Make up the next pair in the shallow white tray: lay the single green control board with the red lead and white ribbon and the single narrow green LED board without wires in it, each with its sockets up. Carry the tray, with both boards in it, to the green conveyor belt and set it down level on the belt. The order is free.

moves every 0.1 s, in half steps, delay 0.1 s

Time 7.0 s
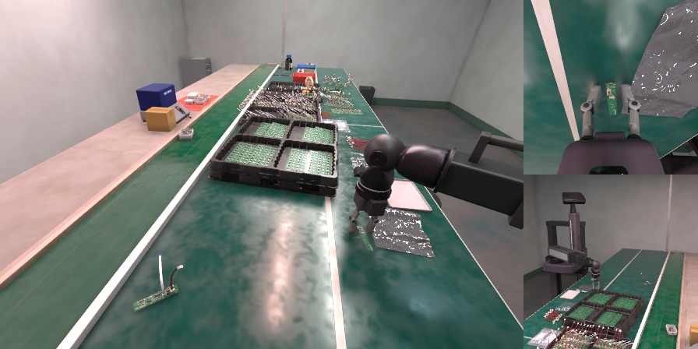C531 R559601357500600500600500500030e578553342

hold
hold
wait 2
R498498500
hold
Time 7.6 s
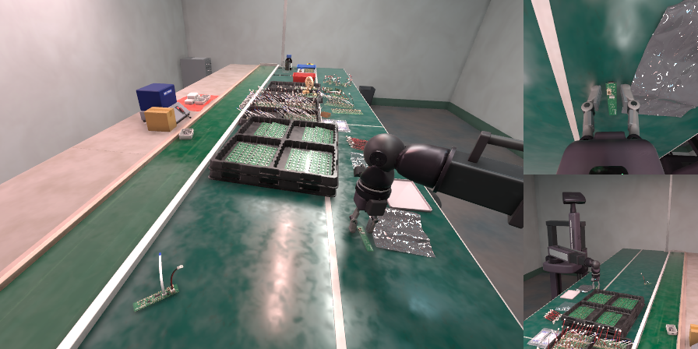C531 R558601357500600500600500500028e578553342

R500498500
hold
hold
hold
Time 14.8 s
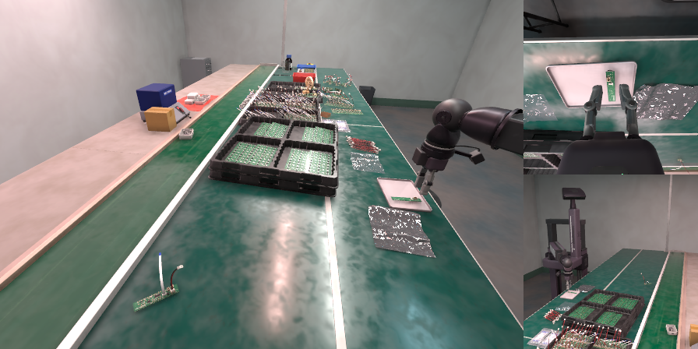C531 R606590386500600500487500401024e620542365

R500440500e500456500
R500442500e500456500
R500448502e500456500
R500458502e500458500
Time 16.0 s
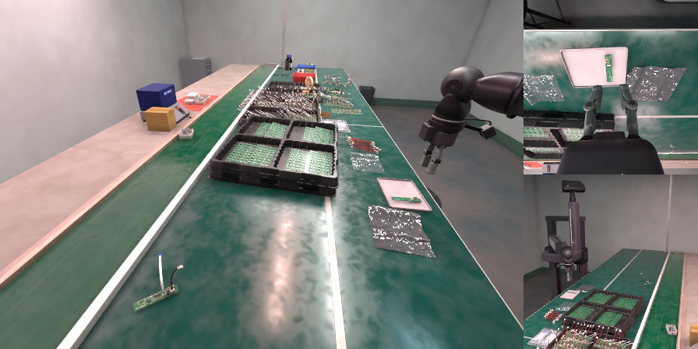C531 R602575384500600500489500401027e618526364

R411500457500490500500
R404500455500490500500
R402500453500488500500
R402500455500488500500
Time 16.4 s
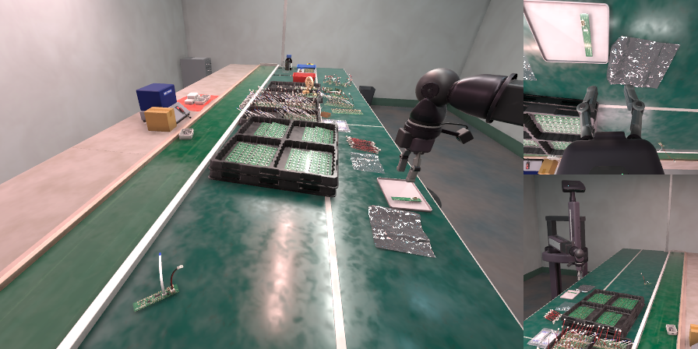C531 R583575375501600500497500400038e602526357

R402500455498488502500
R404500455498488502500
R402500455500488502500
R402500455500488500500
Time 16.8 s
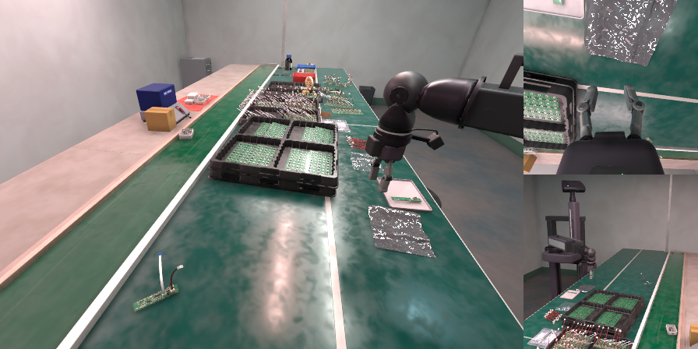C531 R562575365500600500506500400038e584526349

R402500455498488500500
R404500455498488500500
R402500455500488502500
R402500455500490502500
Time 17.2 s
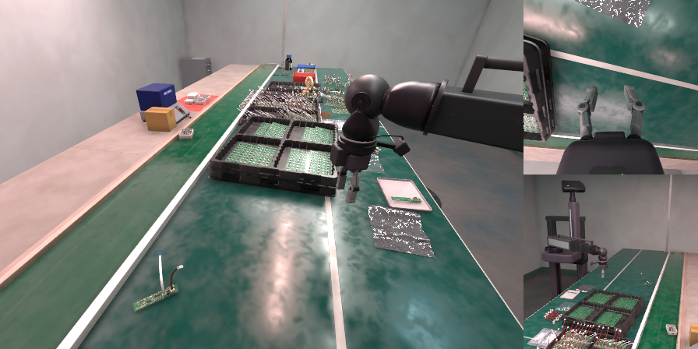C531 R542575354501600500515500401038e565526342

R402500455500490500500
R402500455500488500500
R405500457498488500500
R405498457498488502500
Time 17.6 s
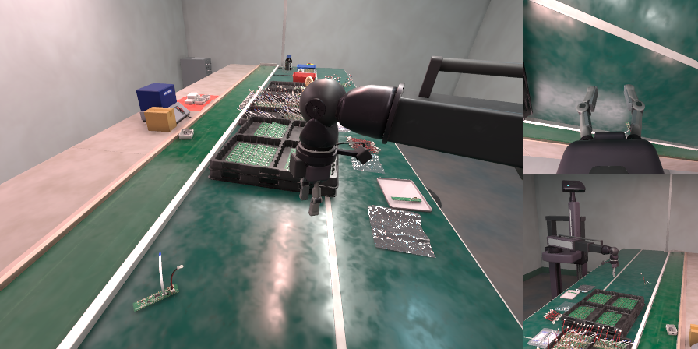C531 R520575344500600501523500403038e545526334

R404500455500488502500
R402500453500488500500
R402500455500488500500
R403500457500488500500
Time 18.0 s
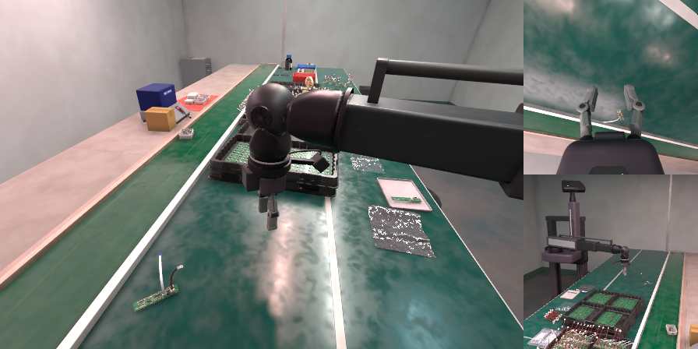C531 R500575334501600500532500405038e526526326

R404498455498488500500
R402498455498488502500
R405500457500488502500
R404500455500488500500
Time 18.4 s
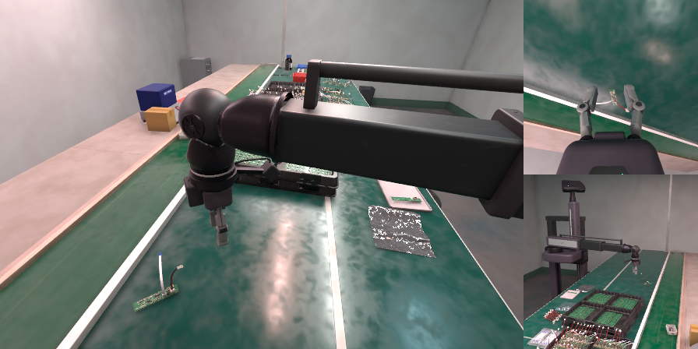C531 R479575324500600500540500408038e506526319

R404500455500490500500
R407500456500490500500
R414500461500490500500
R431500468498490502500
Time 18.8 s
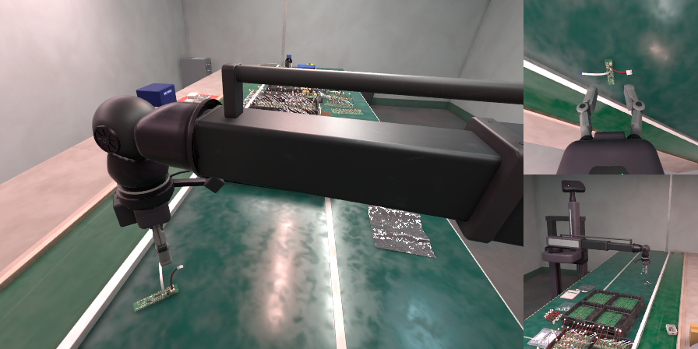C531 R459575315501600501547500412038e485526310

R451500476498494502500
R471500485500496500500
R484500493
hold
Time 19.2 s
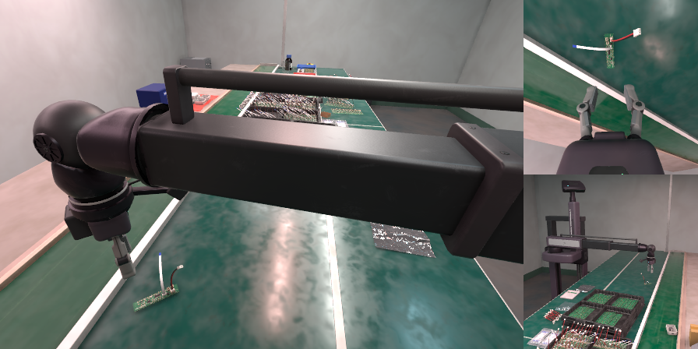C531 R449575310500600500551500414038e474526306

hold
hold
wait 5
R500504502
R500514502e500516502
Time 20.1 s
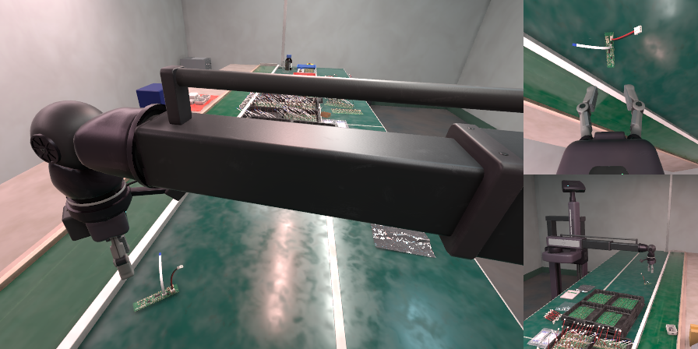C531 R449575310500600500551500414038e474526305

R500532500e500530500
R500546500e500542500
R500558500e500546500
R500558500e500546500
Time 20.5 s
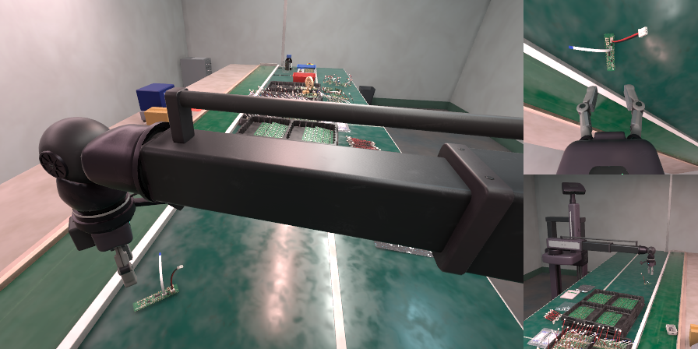C531 R449581310500600500551500414038e474532305

R500558500e500544500
R500558500e500544500
R500556500e500544500
R500548500e500544500
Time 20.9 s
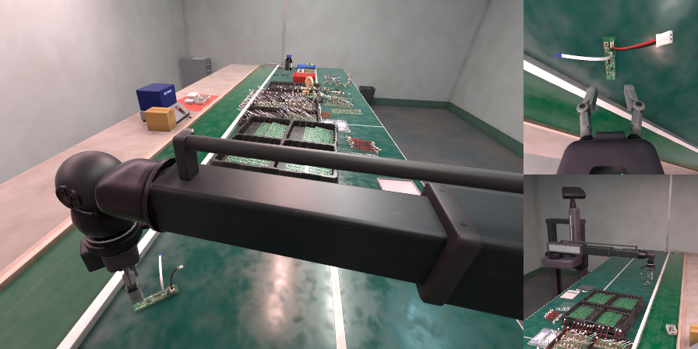C531 R449591310500600500551500414038e474542305

R500532500e500532500
hold
hold
hold
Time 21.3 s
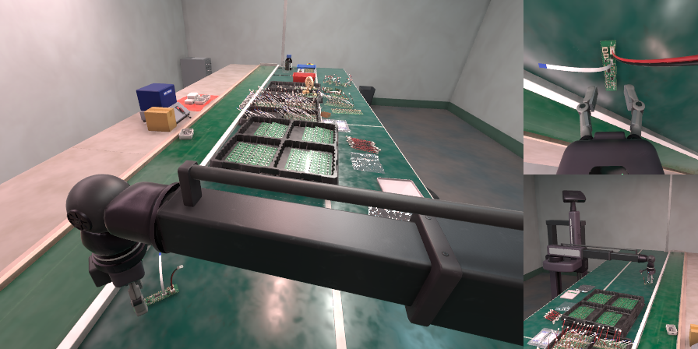C531 R449598310500600500551500414038e474549305

hold
R509500502
R515500505500502502500
R513500506
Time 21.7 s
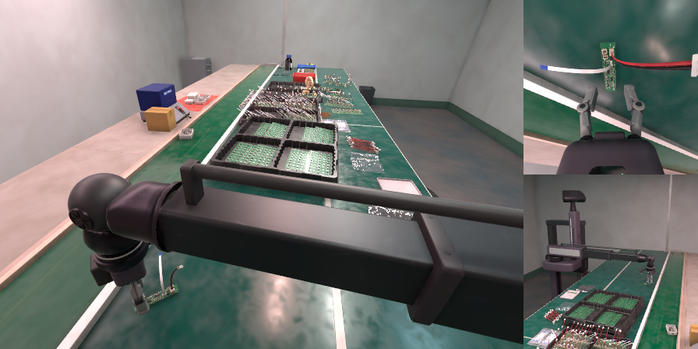C531 R450598310500600500551500414038e474549305

hold
R500500500
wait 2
R500492500e498492502
R500476500e498476502
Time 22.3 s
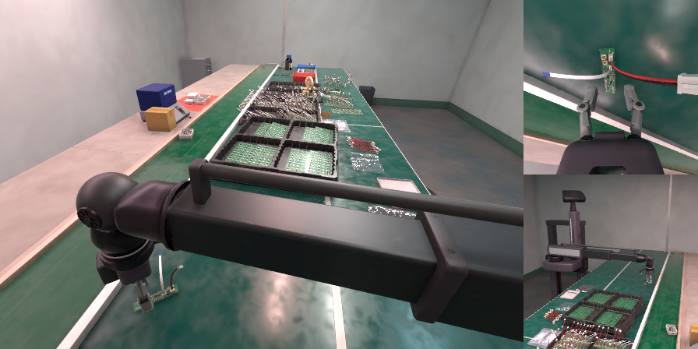C531 R451598311499600500550501414038e476549306

R500458500e498462502
R500446500e498456502
R500440500e500454502
R500442500e500454502
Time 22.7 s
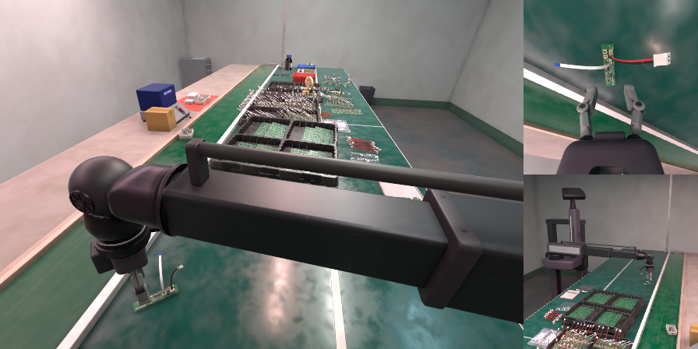C531 R451590311499600500550501414038e476542306

R500442500e500456502
R500444500e500456502
R500446500e500456502
R500458500e500458502
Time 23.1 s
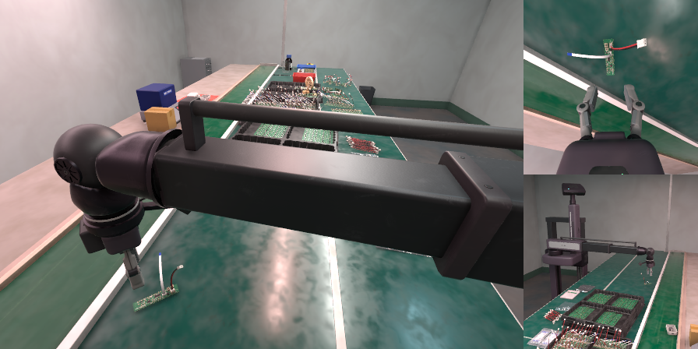C531 R451580311499600500550501414038e476531306

R500476500e500476502
hold
hold
hold
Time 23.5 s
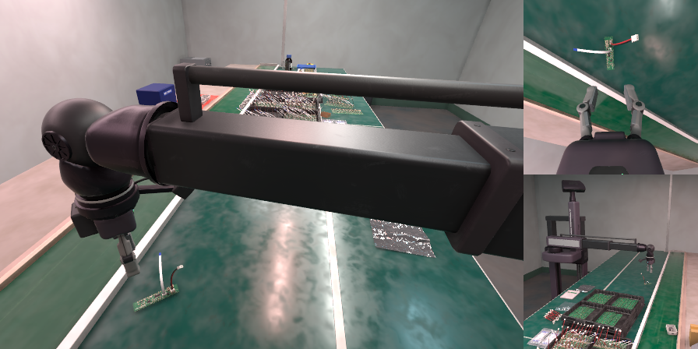C531 R451575311499600500550501414038e476526306

hold
R514500520500488498500
R525500538500476498500
R523500536498478500500
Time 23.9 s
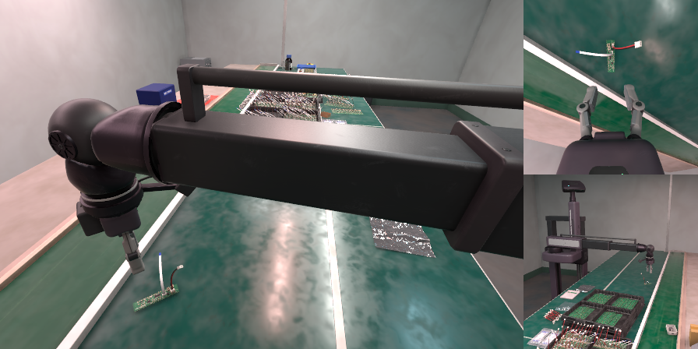C531 R453575313500600500555500417038e477526307

R511500518498488500500
R505500507
R503500504502498500500
hold
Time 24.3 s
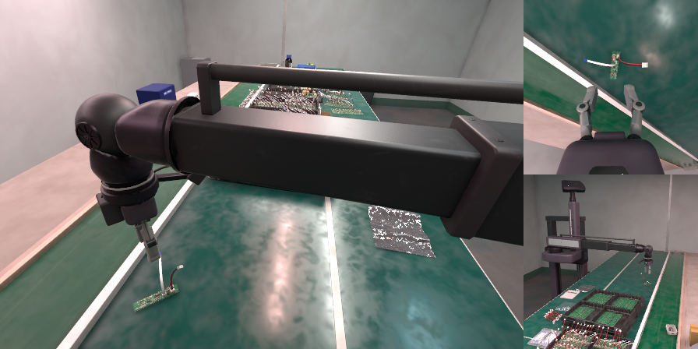C531 R455575317500600499562499422038e480526312

R500500500500500500500
R500500500
R500508500e498508500
R500524500e500524500
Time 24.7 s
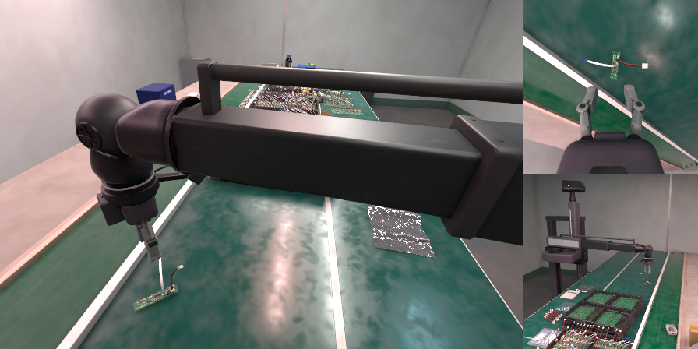C531 R455575317500600500562500422038e480526312

R500540500e500538500
R500552500e500544500
R500560500e500546500
R500558500e500546500
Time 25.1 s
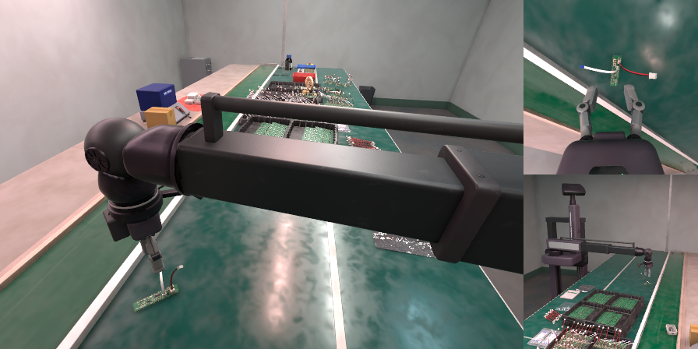C531 R455583317500600500562500422038e480533312

R500556500e500544500
R500556500e500544500
R500554500e500544500
R500542500e500542500
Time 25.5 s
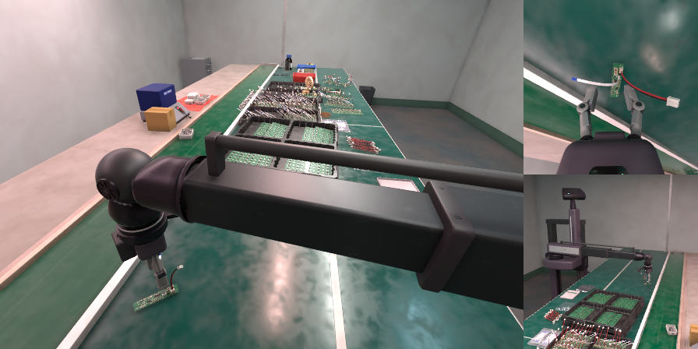C531 R455593317500600500562500422038e480543312

R500524500e500524500
hold
hold
hold
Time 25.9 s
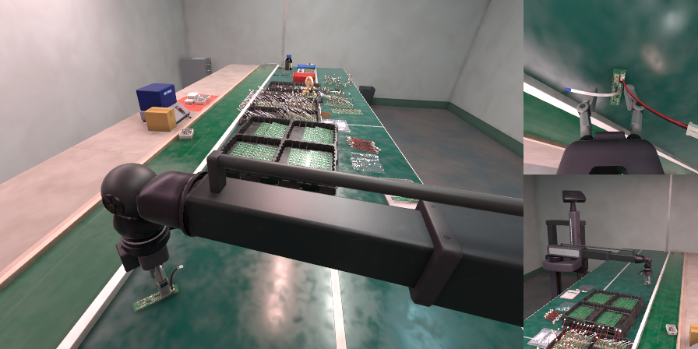C531 R455598317500600500562500422038e480549312

hold
R500498502
R500488502e500488502
R500472500e500472500
R500454500e500460500
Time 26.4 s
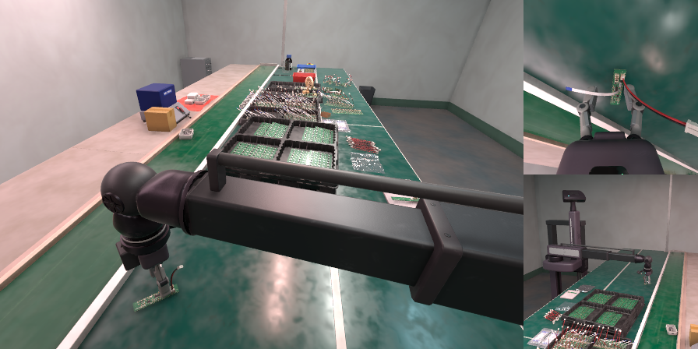C531 R455597317500600500562500422038e480548312

R500444500e500456500
R500442500e500454500
R500442500e500456500
R500442500e500456500
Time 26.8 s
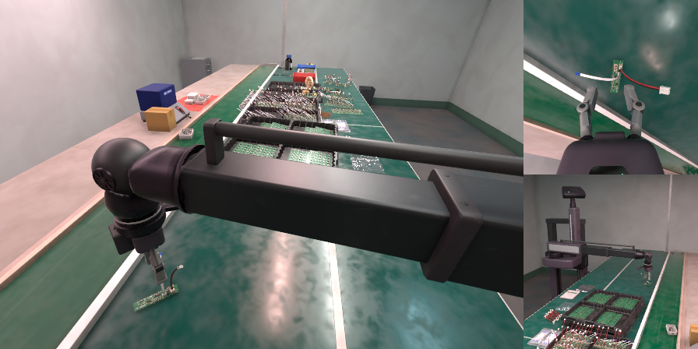C531 R455587317500600500562500422038e480539312

R500442500e500456500
R500448500e500456500
R500462500e500462500
R500480502e500480500
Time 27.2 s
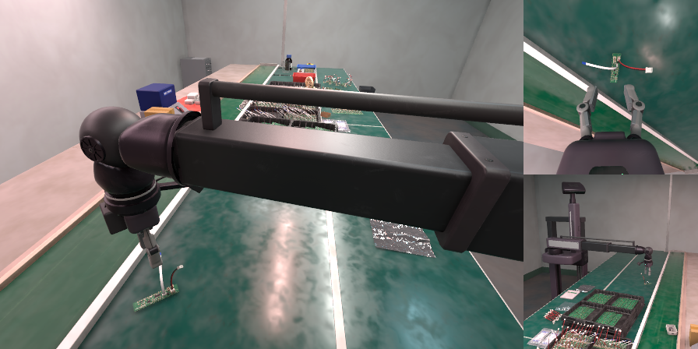C531 R455577317500600500562500422038e480529312

hold
hold
hold
hold
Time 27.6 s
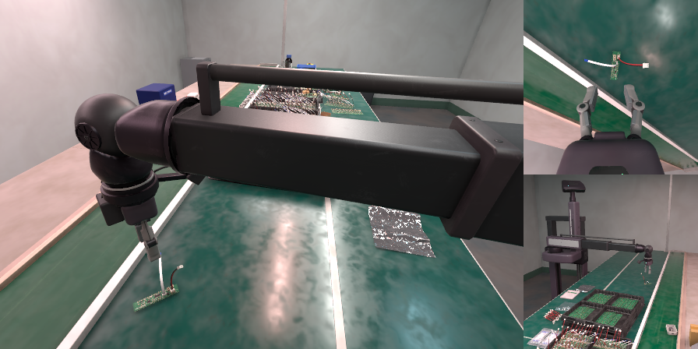C531 R455575317500600500562500422038e480526312

R484500479500514500500
R470500459500528500500
R473500462500524500500
R486500480500514500500
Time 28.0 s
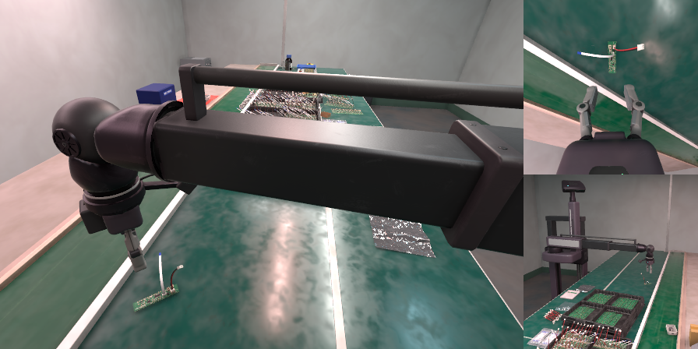C531 R451575312500600500552500415038e477526308

R495500493
hold
R500500500
hold
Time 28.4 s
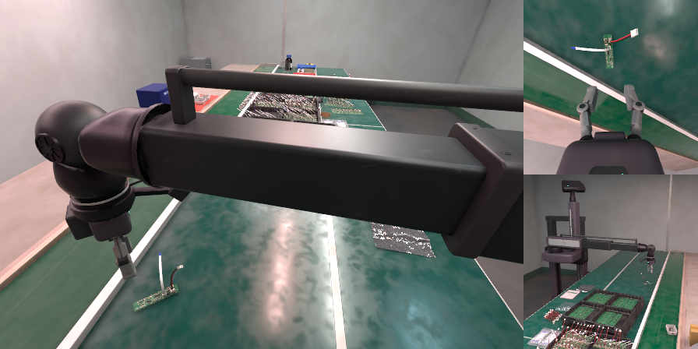C531 R450575310500600500549500413038e475526306

hold
R500508500e500508500
R500524500e500524500
R500540500e500538500
R500552502e500544500
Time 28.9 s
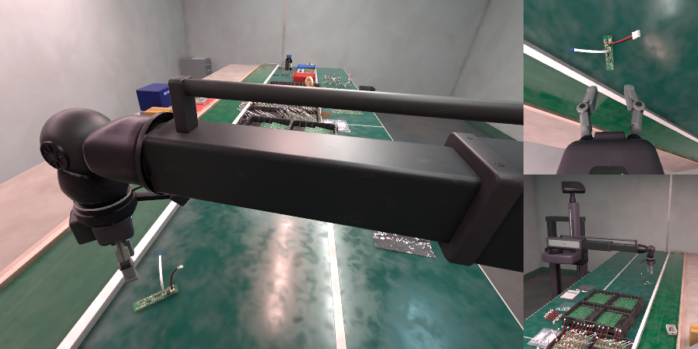C531 R450578310500600500549500413038e475528306

R500558502e500546500
R500558500e500544500
R500558500e500544500
R500556500e500544500
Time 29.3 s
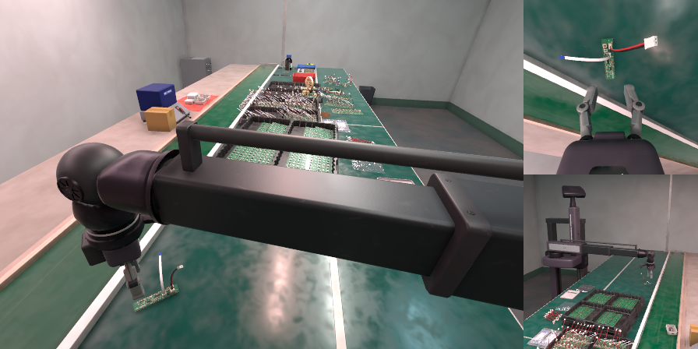C531 R450588310500600500549500413038e475538306

R500552500e500544500
R500540500e500542500
R500522500e500524500
hold
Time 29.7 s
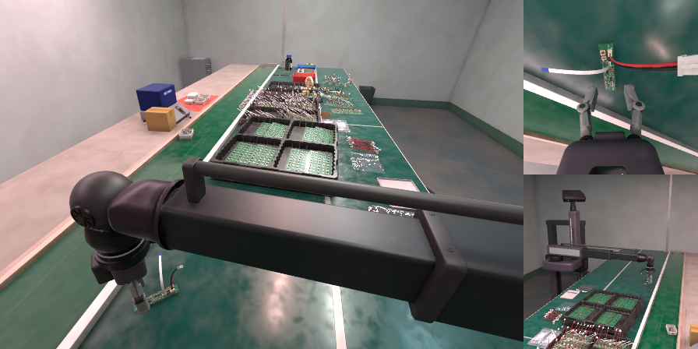C531 R450598310500600500549500413038e475548306

hold
hold
hold
R500504500
R500512500e502514500
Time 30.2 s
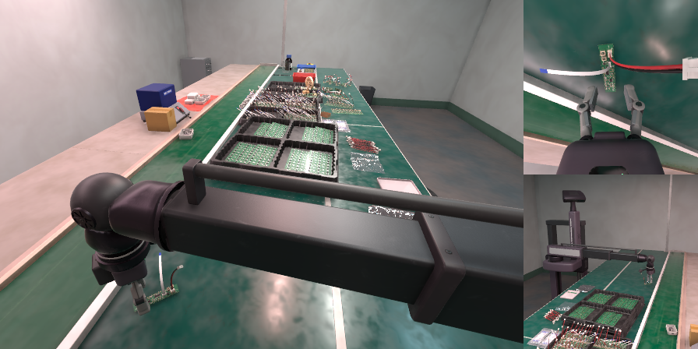C531 R450597310500600500549500413038e475549306

R500522500e502522500
R500522502e502522500
hold
hold
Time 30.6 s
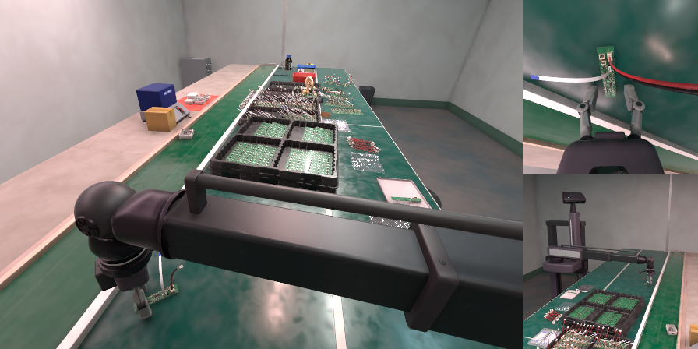C531 R450601310500600500549500413038e475552306

hold
hold
R500500500500500500462
hold
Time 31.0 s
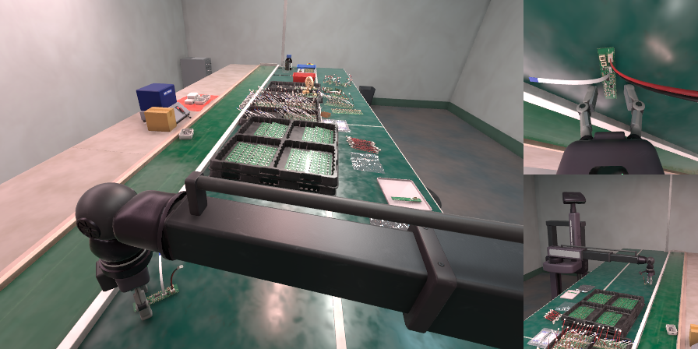C531 R450601310500600500549500413038e475553306

hold
hold
hold
hold
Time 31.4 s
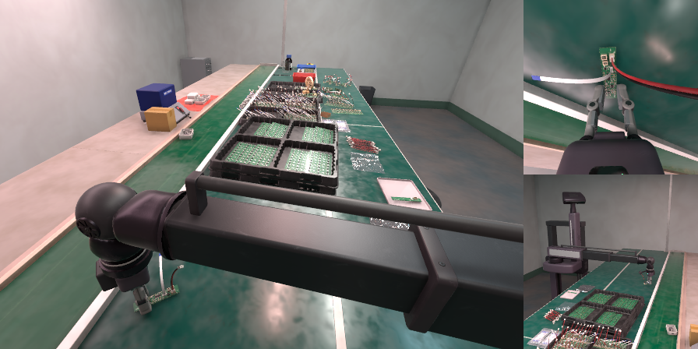C531 R450601310500600500549500413017e475553306

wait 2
R500500500
R500490500e502488500
R500472500e502472500
R502458500e502460500
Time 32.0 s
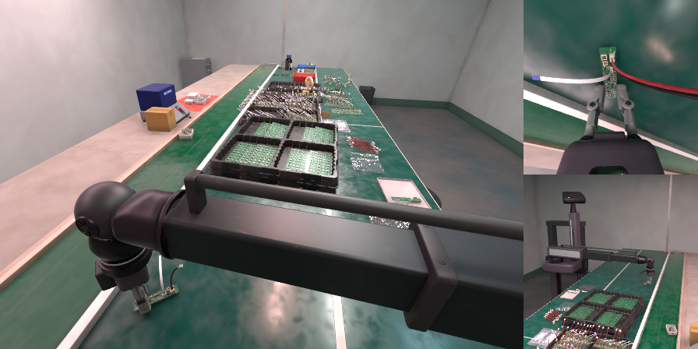C531 R450600310500600500549500413017e475552306

R502460500e502462500
R500474500e500474500
hold
hold
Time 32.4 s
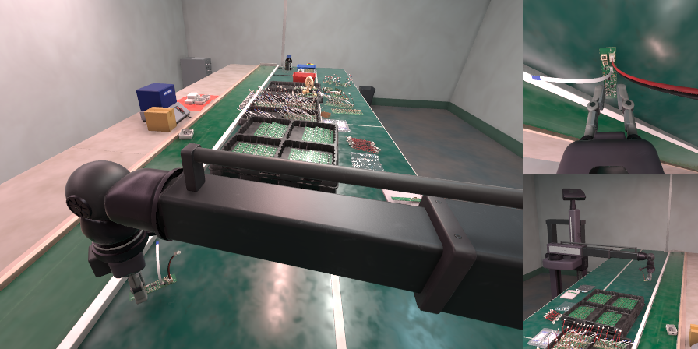C531 R450593310500600500549500413017e475544306

hold
hold
R528500507500496500500
R560500515500492500500
R588498523500486502500
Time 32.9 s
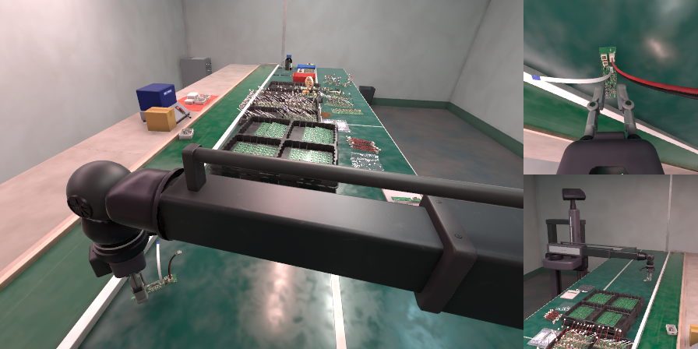C531 R452593311500600500550500413017e477544306

R598500527500484500500
R603500530500484500500
R605500531500484500500
R603500532500484500500
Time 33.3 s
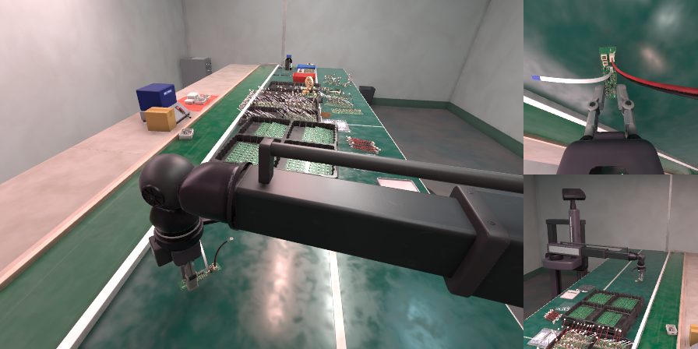C531 R472593316500600500559500419017e497544311

R602500536500484498500
R601500538502482498500
R601500540502482500500
R599500541500484500500
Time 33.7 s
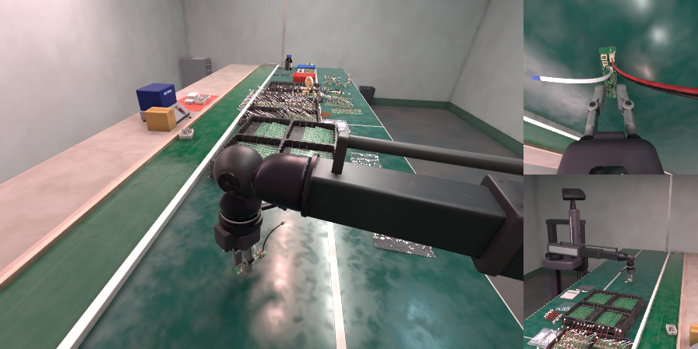C531 R494593324500600500568500427017e518544317

R599500543500484500500
R598500545500484500500
R598500547500484500500
R597500549502484498500
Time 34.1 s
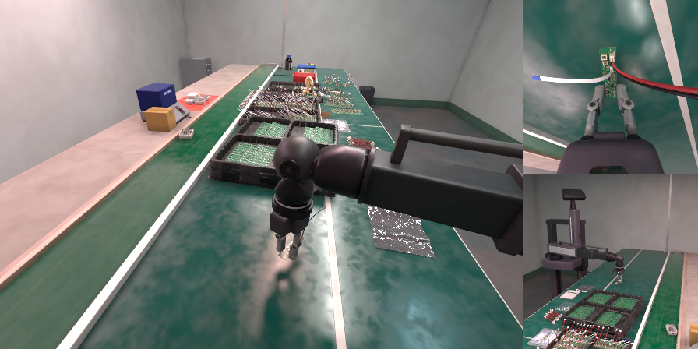C531 R515593334499600500577500436017e539544324

R595500550502484498500
R595500554500484500500
R593500554500484500500
R589500555502484500500
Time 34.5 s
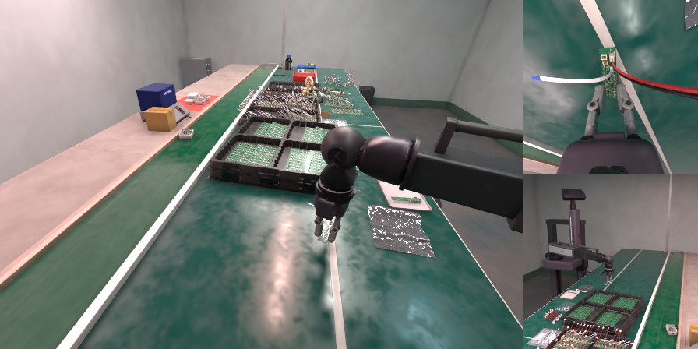C531 R536593345500600500584500446017e558544333

R590500557502484500500
R590500561500484500500
R591500563500484500500
R587500561502484498500
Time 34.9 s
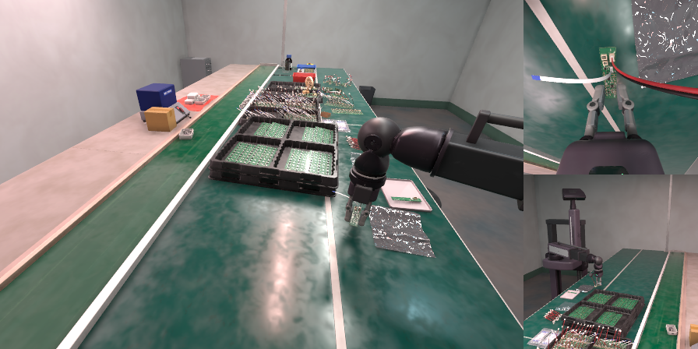C531 R555593357499600500590501456017e576544343

R587500563502482498500
R583500566500484500500
R584500568500484500500
R582500570502484500500
